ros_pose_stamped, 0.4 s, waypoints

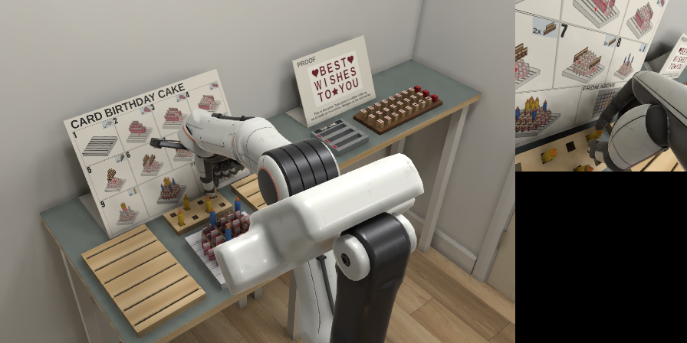R 718 -169 52, 0 1 -100, 67 -74 -1, 7, tips 21 46 176, 22 87 178, 9 62 105, -14 57 94, -31 56 84. Base. Camera -234 387 973, 63 -46 -62, -59 -81 0
pose: {position: {x: 0.7177, y: -0.1693, z: 0.0524}, orientation: {x: -0.932, y: -0.362, z: -0.002, w: 0.005}}
gripper: {position: 0.0073}
thumb: {thumb_x: 0.0208, thumb_y: 0.0458, thumb_z: 0.1762}
index: {index_x: 0.0223, index_y: 0.0872, index_z: 0.1780}
middle: {middle_x: 0.0093, middle_y: 0.0617, middle_z: 0.1052}
ring: {ring_x: -0.0139, ring_y: 0.0568, ring_z: 0.0936}
little: {little_x: -0.0306, little_y: 0.0557, little_z: 0.0842}
base: {forward: 0.0000, left: 0.0000, turn_left: 0.000}

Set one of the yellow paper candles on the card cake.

pose: {position: {x: 0.7178, y: -0.1693, z: 0.0529}, orientation: {x: -0.933, y: -0.361, z: -0.002, w: 0.000}}
gripper: {position: 0.0013}
thumb: {thumb_x: 0.0208, thumb_y: 0.0498, thumb_z: 0.1762}
index: {index_x: 0.0223, index_y: 0.0832, index_z: 0.1780}
middle: {middle_x: 0.0089, middle_y: 0.0613, middle_z: 0.1045}
ring: {ring_x: -0.0140, ring_y: 0.0567, ring_z: 0.0935}
little: {little_x: -0.0299, little_y: 0.0558, little_z: 0.0839}
base: {forward: 0.0000, left: 0.0004, turn_left: 0.000}
